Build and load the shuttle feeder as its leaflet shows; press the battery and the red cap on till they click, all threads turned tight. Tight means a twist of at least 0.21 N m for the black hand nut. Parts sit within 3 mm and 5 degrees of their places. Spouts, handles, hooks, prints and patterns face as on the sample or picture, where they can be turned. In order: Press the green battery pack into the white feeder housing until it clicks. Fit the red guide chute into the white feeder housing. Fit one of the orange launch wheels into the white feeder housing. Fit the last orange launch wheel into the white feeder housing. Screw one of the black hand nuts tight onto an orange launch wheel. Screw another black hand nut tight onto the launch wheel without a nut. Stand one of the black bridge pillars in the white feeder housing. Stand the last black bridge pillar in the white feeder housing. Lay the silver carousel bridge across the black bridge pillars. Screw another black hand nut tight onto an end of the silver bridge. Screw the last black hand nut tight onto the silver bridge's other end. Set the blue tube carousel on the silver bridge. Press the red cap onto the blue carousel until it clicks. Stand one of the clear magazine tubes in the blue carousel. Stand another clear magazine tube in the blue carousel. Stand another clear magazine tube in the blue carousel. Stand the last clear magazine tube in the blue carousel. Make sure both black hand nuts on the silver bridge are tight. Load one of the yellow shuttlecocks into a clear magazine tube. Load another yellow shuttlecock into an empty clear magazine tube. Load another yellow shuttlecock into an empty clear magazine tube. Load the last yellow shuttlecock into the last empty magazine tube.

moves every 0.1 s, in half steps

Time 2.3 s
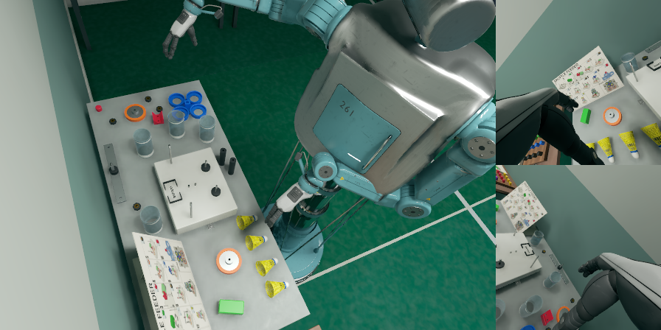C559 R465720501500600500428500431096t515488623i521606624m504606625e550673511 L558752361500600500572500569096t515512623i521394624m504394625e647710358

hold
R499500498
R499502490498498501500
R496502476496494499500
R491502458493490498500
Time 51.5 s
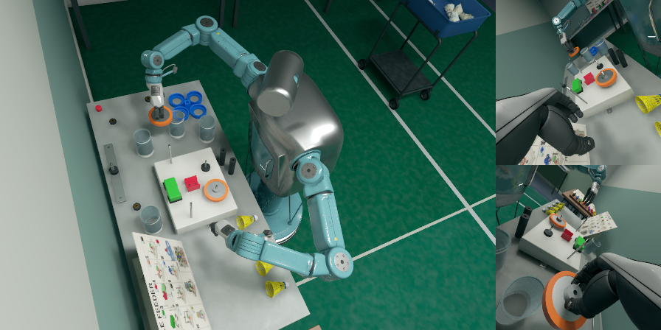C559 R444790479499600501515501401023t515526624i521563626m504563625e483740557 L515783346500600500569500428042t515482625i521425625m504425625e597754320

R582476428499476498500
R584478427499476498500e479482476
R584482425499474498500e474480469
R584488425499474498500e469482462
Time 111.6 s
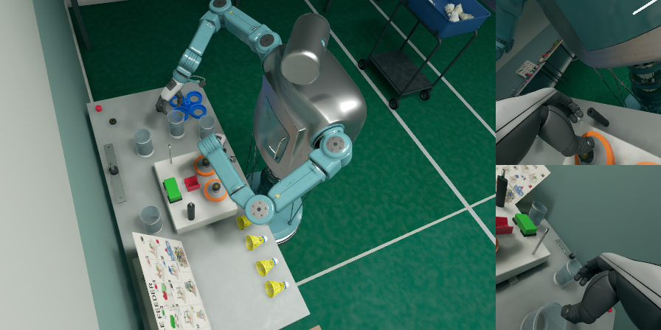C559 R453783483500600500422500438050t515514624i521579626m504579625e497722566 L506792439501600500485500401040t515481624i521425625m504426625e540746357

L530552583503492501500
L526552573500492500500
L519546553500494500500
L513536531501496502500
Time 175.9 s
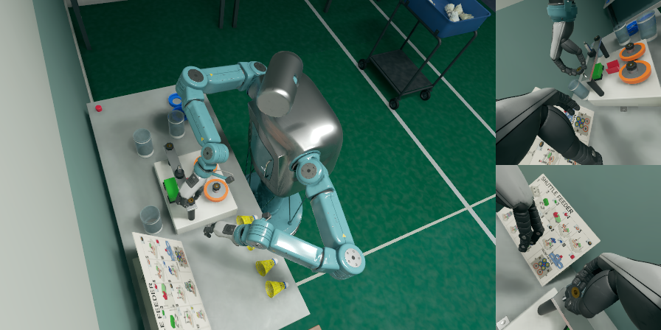C559 R484779377500600500423500436024t515527624i521566625m504565625e476723462 L514783346500600500594500465085t515503625i521403626m504404625e605749321

hold
R500502500500502500500
R501506502503502501500e501508496
R503508501e498516494
R502508499e495520498
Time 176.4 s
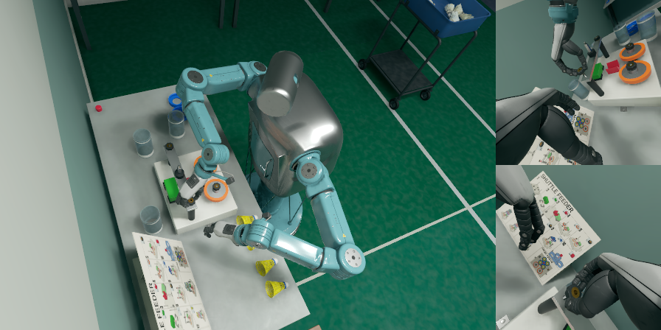C559 R484780378500600501423500437024t515527624i521566625m504565625e476725462 L514783346500600500594500465085t515503625i521403626m504404625e605749321

R500510500e495520498
R498510501e494522500
R501510502e495522498
R500510500e496518499
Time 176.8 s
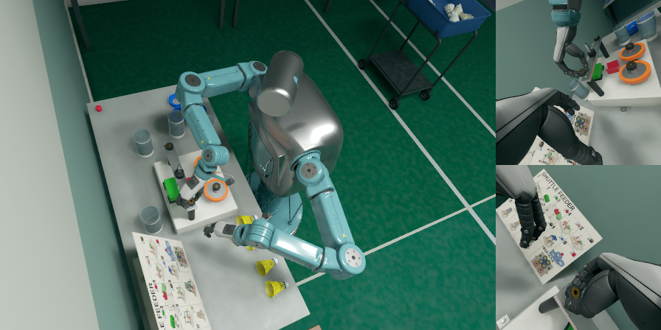C559 R484782378500600501423500437024t515527624i521566625m504565625e475729461 L514783346500600500594500465085t515503625i521403626m504404625e605749321

R500510500e497514499
R500508500e499508498
R500510500e499508498
R500510500
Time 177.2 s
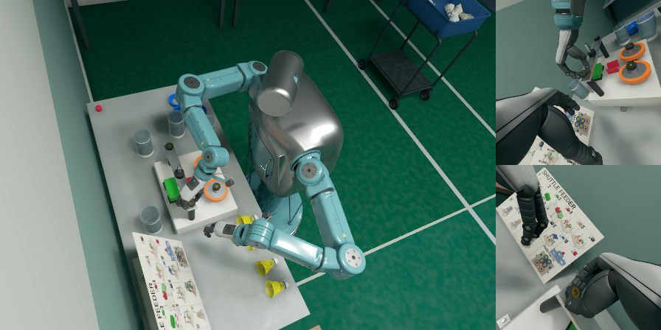C559 R484785378500600501423500437024t515527624i521566625m504565625e475732461 L514783346500600500594500465085t515503625i521403626m504404625e605748321

R500508500
hold
hold
R498504501500492500500t501509498i500495499m500497499
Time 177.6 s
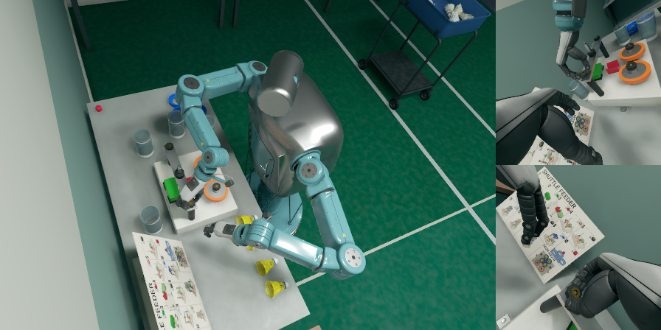C559 R484785378500600501423500436024t515527624i521566625m504565625e474732461 L514783346500600500594500465085t515503625i521403626m504404625e605748321

R496502499500484500500t500503500i500498500m500499500
R494502494500482500500t500499500i500501500m500501500
R492504488500482500500t499499500i500501500m500502500
R498502477500482500500t499500499i500503500m500503500
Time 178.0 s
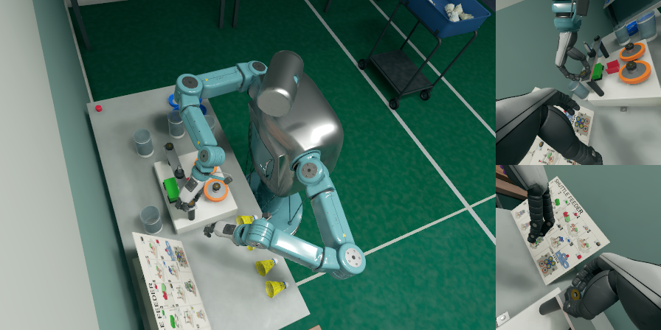C559 R483785376500600501432500427031t515520625i521567625m504566625e473733463 L514783346500600500594500465085t515503625i521403626m504404625e605748321

R503502467500480500500t500501499i500503500m500503500
R498502458498480501500t501501499i500506500m500507500
R485500459498482501500t502503499i500505500
R468500471498482501500t500505499i500504500m500505500
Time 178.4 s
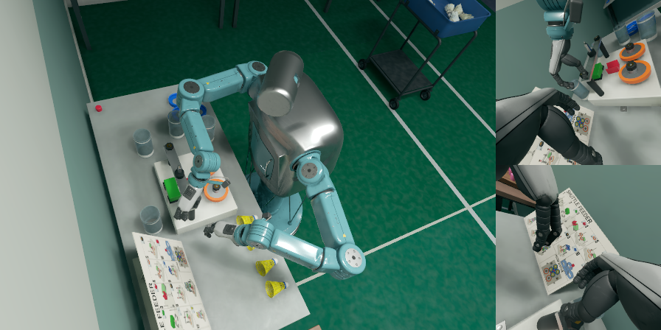C559 R482785368500600501443500418042t518516624i521573625m504573625e475735459 L515783346500600500594500465085t515503625i521403626m504404625e605748321

R460500489500480500500t498506499
R460500514500480500500i500501500
R471502532500482500500t492501500
R494504543500482500500t492496501e473498544
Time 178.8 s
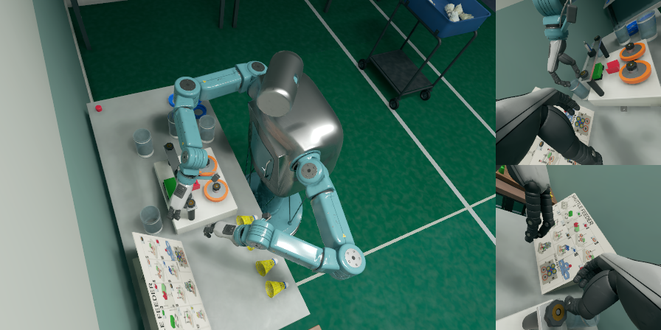C559 R476785371500600500454500411031t516528622i521574625m504574625e472737464 L514783346500600500594500465085t515503625i521403626m504404625e605748321

R519504540500480500500t494492502
R539502524500480500500t498490502
R548502504500480500500t501490501
R545500482500480500500t504494501
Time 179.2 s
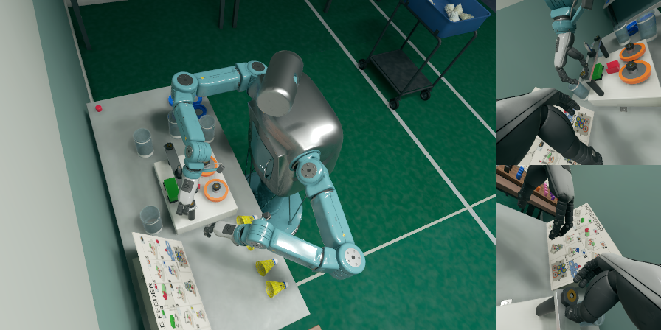C559 R483786375499600500468500405044t508515624i521574625m504574625e469737469 L514783346500600500594500465085t515503625i521403626m504404625e605748321

R535500466499480498500t506498501
R512500457499480498500t507503500
R491500457500482500500t505507500
R471500472498482501500t502511499
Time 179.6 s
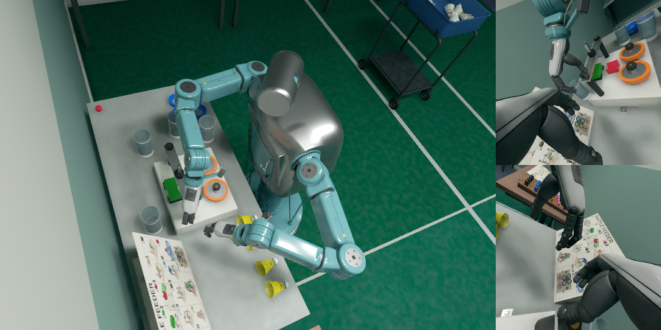C559 R485786367500600501482501402047t521512625i521574625m504574625e472739462 L515783346500600500594500465085t515503625i521403626m504404625e605748321

R461500491498482501500t497511499
R459502515499482503500t493508499
R469504532501480502500t490501500
R492504543500480500500t490494501e476504540
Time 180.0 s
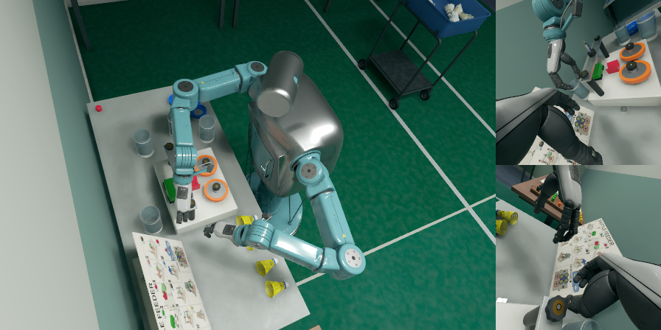C559 R479785370499600500495500400029t515530622i521574625m504574625e471742465 L514783346500600500594500465085t515503625i521403626m504404625e605748321

R517504543500480500500t494489502e479500537
R538504529500480500500t499487502
R548502508502480499500t503490502
R548500485501480497500t506494501
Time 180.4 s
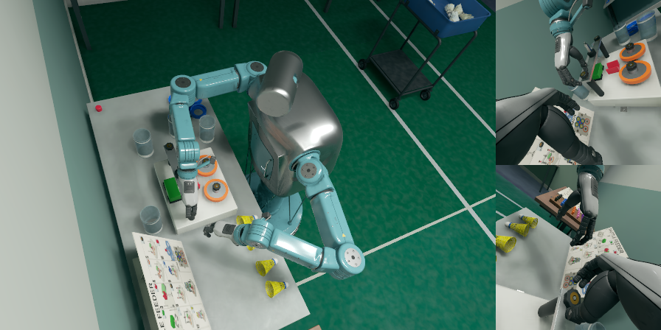C559 R486786375499600500510500400046t508513624i521574625m504574625e468742470 L514783346500600500594500465085t515503625i521403626m504404625e605749321

R535500468499480498500t508500501
R513500459500482500500t507505500
R491500458500482500500t504510500
R471502472498480501500t499513499e517500475
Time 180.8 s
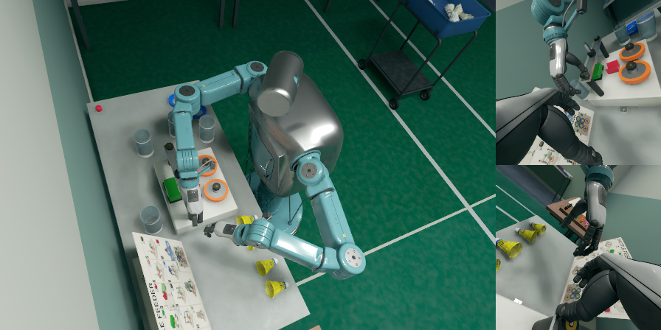C559 R489786368500600501521501402048t523511625i521574625m504574625e472744462 L515783346500600500594500465085t515503625i521403626m504404625e605749321

R457502492498482501500t494511499e506494492
R457502517500486500500t491505499e492498513
R468504535500488500500t490497500e481504530
R490504544t492491501
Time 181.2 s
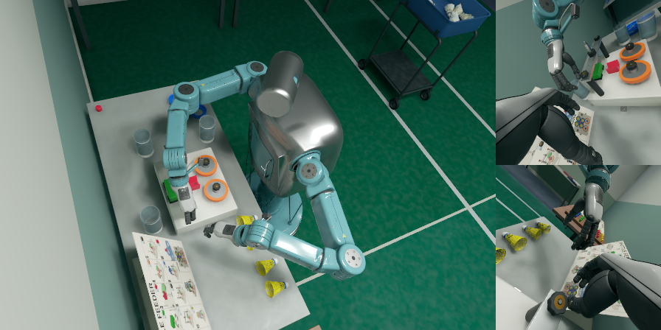C559 R481786371500600500532500405028t512531622i521574625m504574625e472743463 L514783346500600500594500465085t515503625i521403626m504404625e605749321

R514504544t497486502
R534504528t502487502
R543502508t506491502
R541500483t508496501
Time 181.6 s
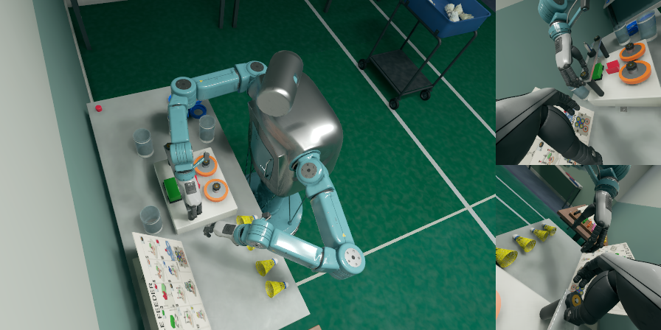C559 R488786375500600500533500406048t510512624i521574625m504574625e469743469 L514783346500600500594500465085t515503625i521403626m504404625e605749321

R530500466500500500500t508502501
R509500459t506507500
R488500460t503511500
R466500472t498512499
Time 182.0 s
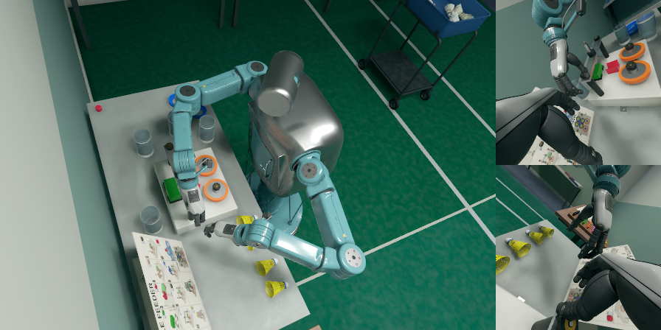C559 R489786368500600500533500406043t524516625i521574625m504574625e473743461 L515783346500600500594500465085t515503625i521403626m504404625e605749321

R452500490t493509499
R454502514t490503500
R466504536t490496501
R488504545t493491502e473496544
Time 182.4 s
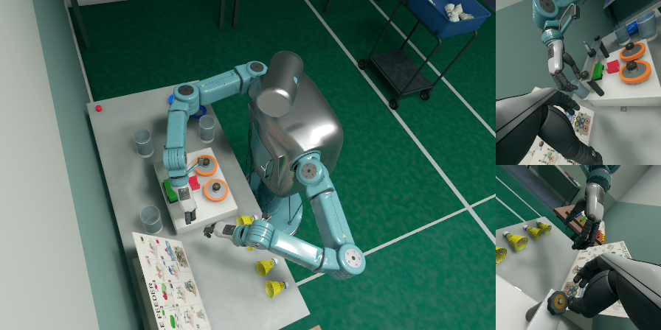C559 R481786371500600500533500405029t512530623i521574625m504574625e472744463 L514783346500600500594500465085t515503625i521403626m504404625e605749321

R513504542t497487502
R533502526t502488501
R543502508t506492501
R541500485t508497501
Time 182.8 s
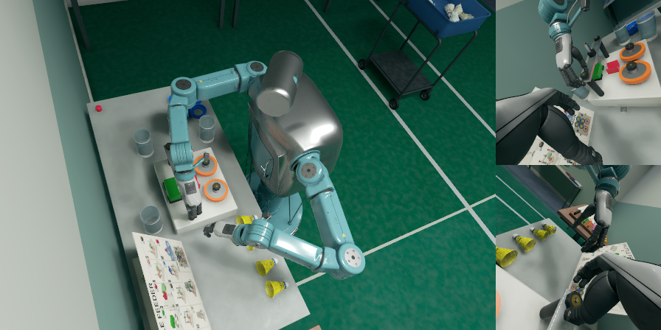C559 R488787375499600500533500406048t510512624i521574625m504574625e469743469 L514783346500600500594500465085t515503625i521403626m504404625e605749321

R531500468t508502501
R509500459t506507500
R490500459t502510499
R486500473t497512499
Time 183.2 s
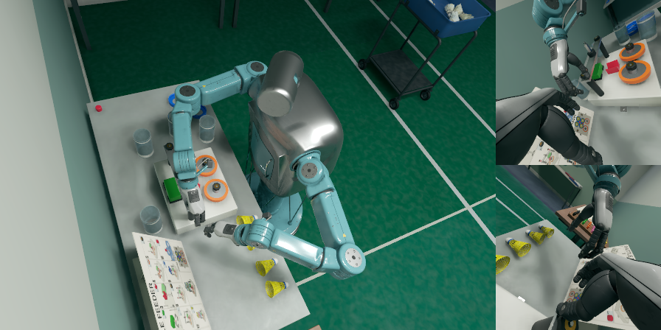C559 R490787369500600500533500405046t523513625i521574625m504574625e473744461 L515783346500600500594500465085t515503625i521403626m504404625e605749321

R489500487t493510499
Rt492505499
Rt493501500
hold
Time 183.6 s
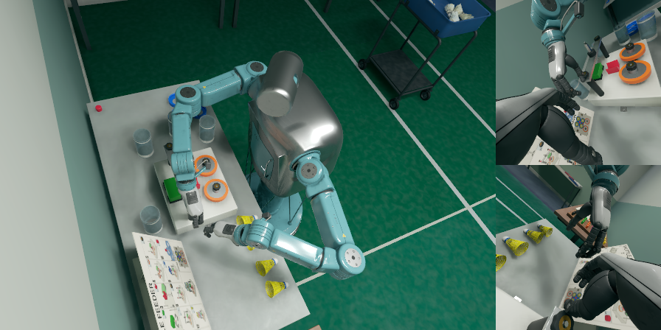C559 R489786367500600500533500405035t515524624i521574625m504574625e474744460 L514783346500600500594500465085t515503625i521403626m504404625e605749321

Rt496498500
R496500501t498497500
R492500503t499496500
R489502506t499494501
R486502507t499493501
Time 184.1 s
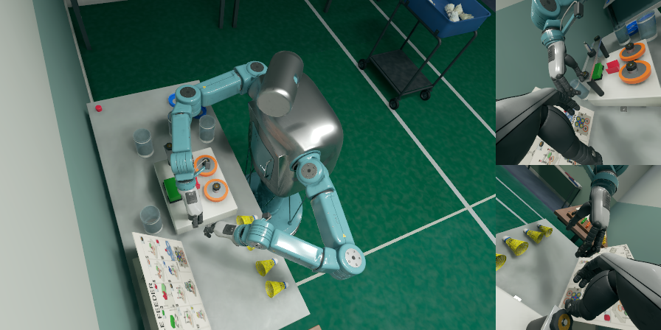C559 R488786367500600500533500406034t515525623i521574625m504574625e473744460 L515783346500600500594500465085t515503625i521403626m504404625e605749321

R484502508t499491501
R481502507t498488501
R482504509t497486502
R482504509t496484502
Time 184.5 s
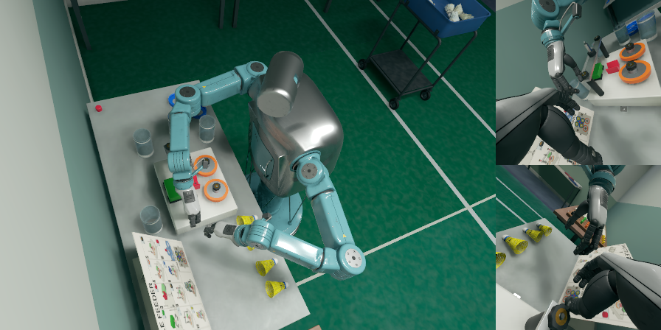C559 R486786368500600500533500406031t517528623i521574625m504574625e473744461 L515783346500600500594500465085t515503625i521403626m504404625e605749321

R483504512t496481502
R485506516t496479502
R485506518t497476501
R500500500500500500500t498473501
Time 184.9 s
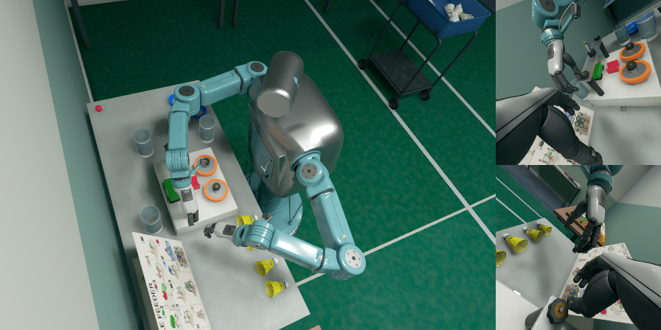C559 R484786369500600499533499406029t514531623i521574625m504574625e472744462 L515783346500600500594500465085t515503625i521403626m504404625e605749321

Rt499470501
Rt500471501
Rt502473500
Rt503473500
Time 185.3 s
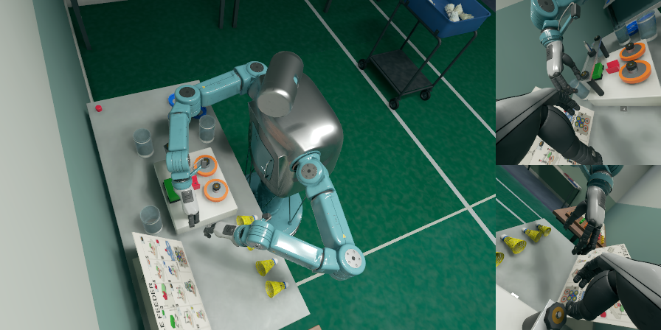C559 R485785367500600499533499406036t512523623i521574625m504574625e473744461 L514783346500600500594500465085t515503625i521403626m504404625e605749321

Rt504473500
R494502508t504473500
R492506490t505472500
R487510477t505472500
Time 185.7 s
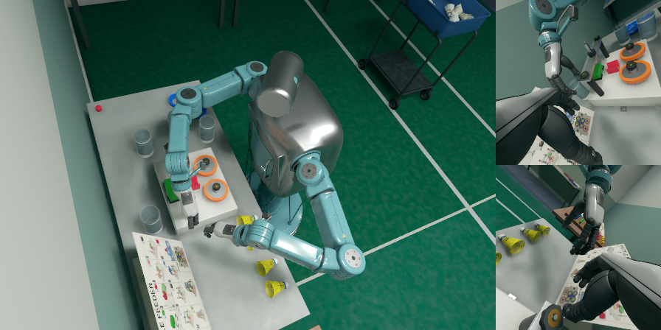C559 R485785365500600499533499406042t514517624i521574625m504574625e474744459 L514783346500600500594500465085t515503625i521403626m504404625e605749321

R476512492t504476499
R466506517t503485498e490496512
R469500532t502498499e477492532
R481498541t499516501e472496542
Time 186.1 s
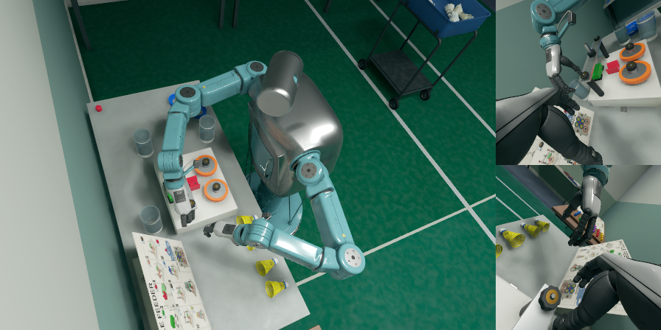C559 R478787369500600499533500406062t518497624i521574625m504574625e473744461 L514783346500600500594500465085t515503625i521403626m504404625e605749321

R497500544t498522501e471498544
R509500543t498519500
R525500534
R536500523t499505500
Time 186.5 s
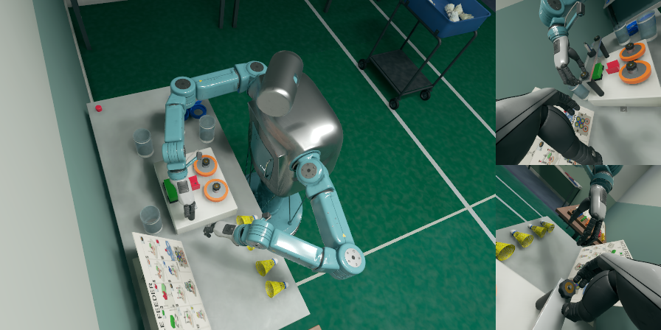C559 R481787377500600499533499406042t516518624i521574625m504574625e468744470 L514783346500600500594500465085t515503625i521403626m504404625e605749321

R527500511
hold
hold
hold
Rt500503500i500498500m500498500
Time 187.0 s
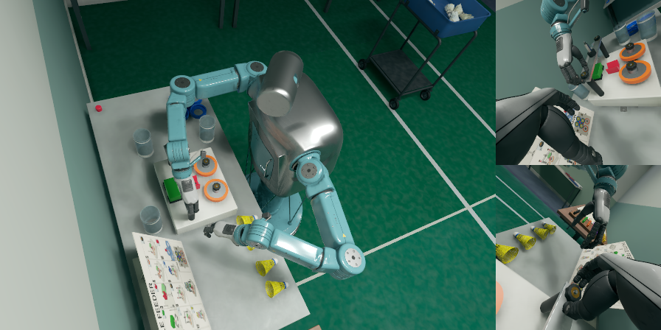C559 R484787378500600499533499406040t515519625i521574625m504574625e467743471 L514783346500600500594500465085t515503625i521403626m504404625e605749321

R502498499t500505500i500496500m500496500
Rt500505500
R502498499t500501500i500496501m500496501
Ri500496500m500496500
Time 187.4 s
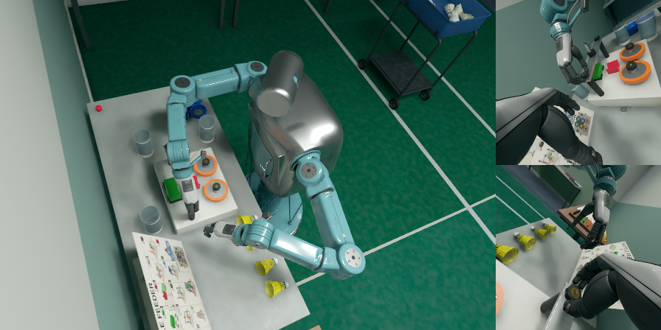C559 R484787378500600499533500406033t515522625i521570625m504570625e467743471 L514783346500600500594500465085t515503625i521403626m504404625e605749321

Ri500495500m500495500
Ri500494500m500495500
Ri500495500m500495500
R500500500500504500500i500495500m500495500
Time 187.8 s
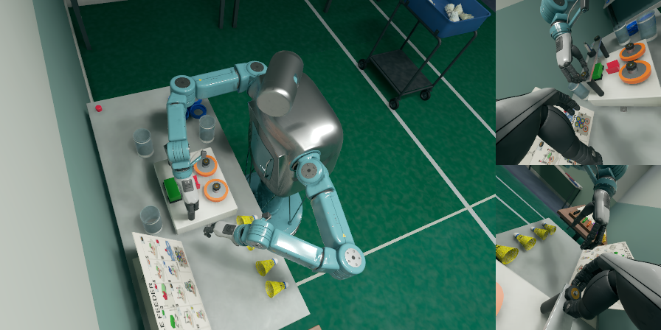C559 R484786377500600499533499406028t515521625i521564626m504564625e467743471 L514783346500600500594500465085t515503625i521403626m504404625e605749321

R500500500499516498500i500499500m500495500
R500500500500530500500t500503500i500499500m500499500
R498500501500536500500t501515497i500491497m500497498
R498500501500538500500t502526493i499484494m500492496e500470506
